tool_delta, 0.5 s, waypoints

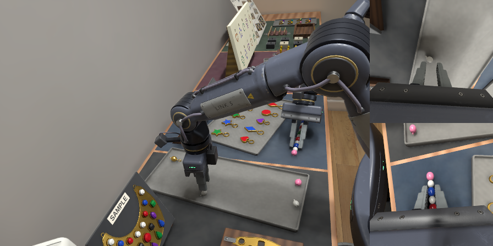R 264 584 733, -27 82 -51, -88 0 47, 15. L -27 550 574, 4 100 4, 26 -4 96, 22. Base. Camera 1440, -7 53 84, 99 14 0

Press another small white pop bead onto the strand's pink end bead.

R499500500500500500485 L501500502500499413500 B500500500
